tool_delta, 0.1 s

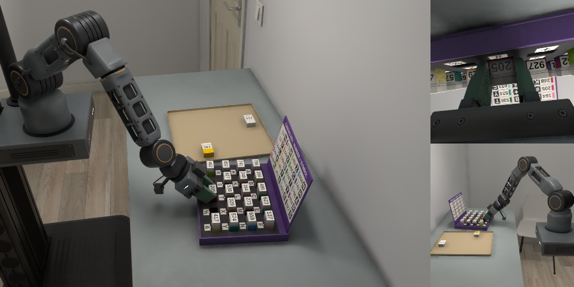R -9 751 806, 68 73 6, -8 0 100, 33. Base. Camera 804, 1 59 81, 100 -2 0

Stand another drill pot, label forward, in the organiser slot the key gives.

R501500499500500500510 B500500500
